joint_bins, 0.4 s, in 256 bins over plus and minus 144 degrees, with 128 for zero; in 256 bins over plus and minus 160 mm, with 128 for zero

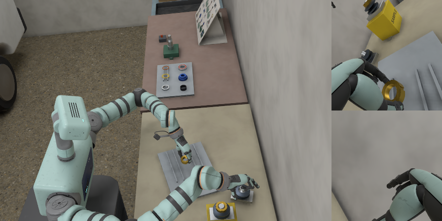R joints 103 50 -67 66 84 -64 44, 741 -153 241, 34 -2 -94, 90 30 32, 51, tips 12 -4 105, 13 83 105, 6 37 62. L joints 66 65 -42 116 98 -80 41, 509 149 81, 0 0 -100, -71 70 -1, 23, tips 13 -14 104, 13 -63 105, 5 -37 55. Torso joints 197. Base. Camera 631 -979 1383, -11 74 -66, 99 5 -12

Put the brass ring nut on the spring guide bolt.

128 128 128 128 128 128 128 162 128 128 128 128 128 128 128 128 128 134 130 129 127 136 124 130 25 128 128 128 128 128 128 128 128 126 128 128 128 128
